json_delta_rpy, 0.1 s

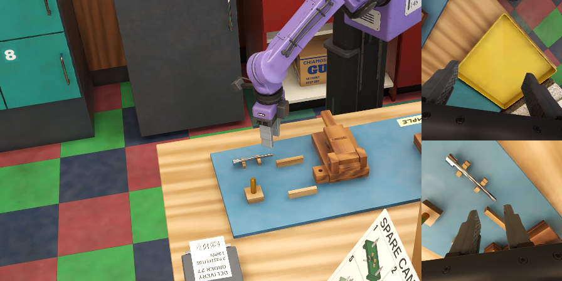R 175 -675 975, 0 0 -100, -42 91 0, 36. L 477 -79 1150, 0 0 -100, 0 100 0, 94. Base. Camera 1167 -1580 2114, -62 45 -65, 65 76 -9

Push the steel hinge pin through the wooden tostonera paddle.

{"right": {"position": {"x": -6.2, "y": -9.8, "z": -0.3}, "rotation": {"roll": 0.2, "pitch": -0.2, "yaw": 4.0}}}
